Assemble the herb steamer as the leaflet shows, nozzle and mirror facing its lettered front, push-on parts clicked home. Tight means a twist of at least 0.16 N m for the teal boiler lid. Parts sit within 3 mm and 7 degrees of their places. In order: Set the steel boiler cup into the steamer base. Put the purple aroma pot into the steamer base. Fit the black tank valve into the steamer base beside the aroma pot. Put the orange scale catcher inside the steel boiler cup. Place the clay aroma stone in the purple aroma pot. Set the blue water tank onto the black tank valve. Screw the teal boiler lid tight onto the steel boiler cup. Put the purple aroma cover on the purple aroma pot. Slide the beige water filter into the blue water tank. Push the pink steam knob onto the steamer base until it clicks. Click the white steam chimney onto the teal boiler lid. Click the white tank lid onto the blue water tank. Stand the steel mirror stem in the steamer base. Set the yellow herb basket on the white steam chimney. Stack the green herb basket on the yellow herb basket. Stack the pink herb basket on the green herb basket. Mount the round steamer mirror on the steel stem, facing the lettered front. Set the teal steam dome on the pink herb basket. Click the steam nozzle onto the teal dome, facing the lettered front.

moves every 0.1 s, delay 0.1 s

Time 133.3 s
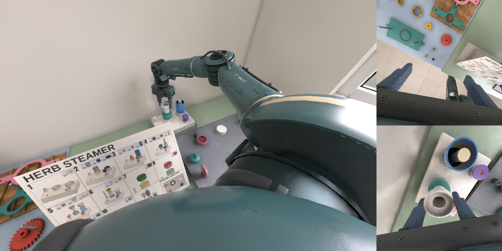C546 R468614393501600500593499464055e524541347 L363541239500600500572500569110e395495172 E457546

R500515500
R500515500
R500518500
R500520500
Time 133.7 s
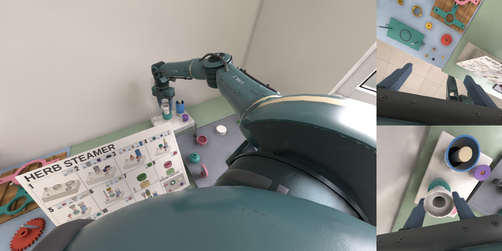C546 R468616394501600500593499463055e523543348 L363541239500600500572500569110e395496173 E457546

R500521500
hold
hold
R500511500e503500500
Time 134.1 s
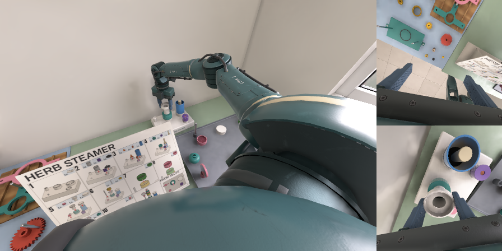C546 R468616395501600501593499463055e522543348 L363541239500600500572500569110e395496173 E457546

R500502500499500500510e503494500
R500500500
hold
hold
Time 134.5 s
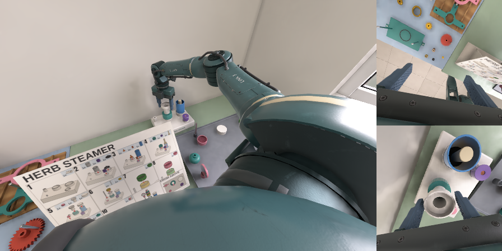C546 R468616393501600500593499463065e523541347 L363541239500600500572500569110e396495172 E457546

R500498500
R500491500500500501500
R500482500
R502478500
